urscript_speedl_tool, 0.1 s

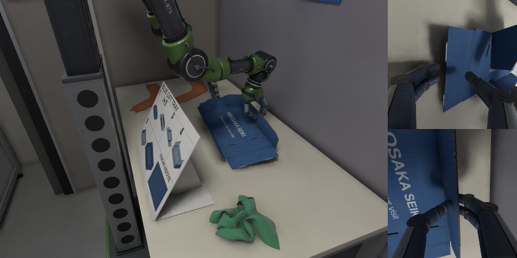R 257 543 957, 30 95 6, 93 -30 21, 0, tips 0 -7 145, 12 9 146, -12 9 146. L 104 585 1265, 29 79 -54, 6 -58 -82, 45, tips 0 31 145, 12 -30 146, -12 -30 146. Base. Camera 625, -2 53 85, 100 4 0

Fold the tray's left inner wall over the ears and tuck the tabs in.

speedl(in_tool([0.000, -0.004, -0.047, -0.07, -0.03, -0.02]), a=5) # right
rq_move(254) # right
set_thumb([0.000, 0.000, 0.000]) # right
set_index([0.000, 0.000, 0.000]) # right
set_middle([0.000, 0.000, 0.000]) # right
speedl(in_tool([0.000, 0.000, 0.000, 0.00, 0.00, 0.00]), a=5) # left
rq_move(166) # left
set_thumb([0.000, 0.000, 0.000]) # left
set_index([0.000, 0.000, 0.000]) # left
set_middle([0.000, 0.000, 0.000]) # left
set_base([0.000, 0.000, 0.00])
